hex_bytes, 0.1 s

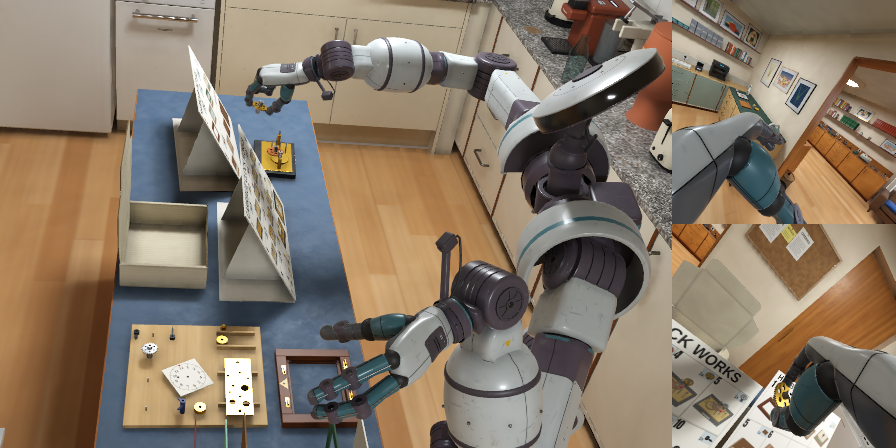R -43 1070 1990, -33 91 25, -94 -32 -5, 21, tips 23 30 153, 22 87 155, 9 56 79. L 107 787 776, -90 44 3, 9 11 99, 119, tips 21 14 152, 30 -130 154, 6 -130 154. Base. Camera 1396, 9 58 81, 99 -15 0

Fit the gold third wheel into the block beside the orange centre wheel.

73D7A28CE8597DE83AF30800800800800800800800800800800800800800800800000800800800800800800800800800800800800
